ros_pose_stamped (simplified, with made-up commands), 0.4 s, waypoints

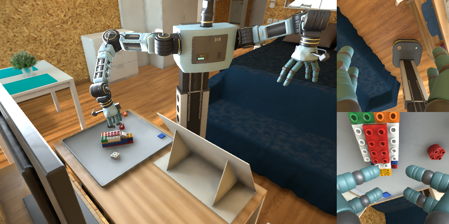R 204 -523 94, 1 26 -97, -100 3 0, 30, tips 19 -23 109, 19 23 109, -19 23 109, -19 -23 109. L 509 214 393, 0 0 -100, 0 -100 0, 112, tips 19 66 131, 19 -66 131, -19 -66 131, -19 66 131. Base. Camera 1164 -471 733, -83 19 -52, 23 97 -2
right_pose: {position: {x: 0.2040, y: -0.5227, z: 0.0942}, orientation: {x: -0.690, y: 0.712, z: 0.092, w: 0.094}}
right_gripper: {position: 0.0302}
right_thumb: {thumb_x: 0.0186, thumb_y: -0.0230, thumb_z: 0.1088}
right_index: {index_x: 0.0186, index_y: 0.0234, index_z: 0.1086}
right_middle: {middle_x: -0.0186, middle_y: 0.0225, middle_z: 0.1086}
right_ring: {ring_x: -0.0186, ring_y: -0.0229, ring_z: 0.1088}
left_pose: {position: {x: 0.5088, y: 0.2137, z: 0.3929}, orientation: {x: -1.000, y: 0.000, z: 0.002, w: 0.001}}
left_gripper: {position: 0.1117}
left_thumb: {thumb_x: 0.0186, thumb_y: 0.0661, thumb_z: 0.1310}
left_index: {index_x: 0.0186, index_y: -0.0661, index_z: 0.1310}
left_middle: {middle_x: -0.0186, middle_y: -0.0661, middle_z: 0.1310}
left_ring: {ring_x: -0.0186, ring_y: 0.0661, ring_z: 0.1310}
base: {forward: 0.0000, left: 0.0000, turn_left: 0.000}

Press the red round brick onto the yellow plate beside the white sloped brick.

right_pose: {position: {x: 0.1212, y: -0.4914, z: 0.0827}, orientation: {x: -0.659, y: 0.739, z: 0.095, w: 0.103}}
right_gripper: {position: 0.0296}
right_thumb: {thumb_x: 0.0186, thumb_y: -0.0229, thumb_z: 0.1089}
right_index: {index_x: 0.0186, index_y: 0.0231, index_z: 0.1085}
right_middle: {middle_x: -0.0186, middle_y: 0.0221, middle_z: 0.1084}
right_ring: {ring_x: -0.0186, ring_y: -0.0222, ring_z: 0.1086}
left_pose: {position: {x: 0.5080, y: 0.2145, z: 0.3930}, orientation: {x: -1.000, y: 0.000, z: 0.001, w: 0.000}}
